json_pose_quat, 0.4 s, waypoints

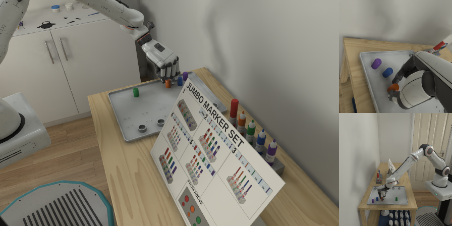R 729 -43 39, 0 -1 -100, 39 -92 0, 4, tips 21 51 176, 23 91 177, 9 61 93, -14 58 83, -30 58 75. Base. Camera 130 -900 715, 44 63 -64, 79 -61 -6
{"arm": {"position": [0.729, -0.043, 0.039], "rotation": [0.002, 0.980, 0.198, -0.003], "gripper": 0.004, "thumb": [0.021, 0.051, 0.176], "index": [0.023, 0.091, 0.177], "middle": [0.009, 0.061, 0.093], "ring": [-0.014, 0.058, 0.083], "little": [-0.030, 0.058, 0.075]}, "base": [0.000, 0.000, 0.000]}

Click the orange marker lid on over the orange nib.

{"arm": {"position": [0.729, -0.045, 0.091], "gripper": 0.000, "thumb": [0.022, 0.069, 0.170], "index": [0.025, 0.072, 0.171], "middle": [0.009, 0.064, 0.089], "ring": [-0.014, 0.060, 0.080], "little": [-0.030, 0.059, 0.073]}}
